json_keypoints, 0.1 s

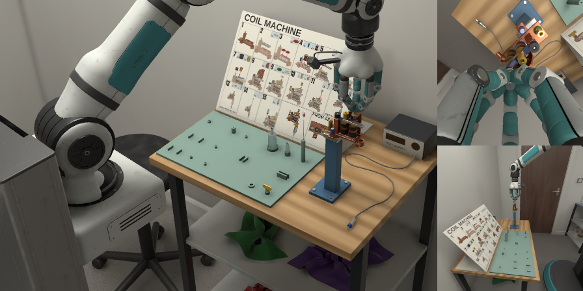R 676 -166 277, 0 0 -100, 100 -3 0, 7, tips 0 -12 146, 11 -3 146, 7 9 146, -6 10 146, -11 -3 147. Base. Camera -444 -944 1162, 54 60 -59, 71 -70 -6
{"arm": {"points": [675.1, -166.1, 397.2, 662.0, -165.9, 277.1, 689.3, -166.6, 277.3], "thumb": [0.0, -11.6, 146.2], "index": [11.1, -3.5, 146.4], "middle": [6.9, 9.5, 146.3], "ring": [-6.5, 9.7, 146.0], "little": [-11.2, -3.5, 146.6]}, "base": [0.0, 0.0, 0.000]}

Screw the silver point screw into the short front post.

{"arm": {"points": [675.5, -166.1, 398.2, 666.9, -161.8, 278.2, 684.6, -171.2, 278.3], "thumb": [0.0, -0.1, 139.7], "index": [-6.5, 2.1, 134.5], "middle": [-4.0, -5.5, 134.4], "ring": [3.3, -3.7, 135.9], "little": [7.1, 1.6, 134.7]}, "base": [-0.1, 0.1, 0.000]}
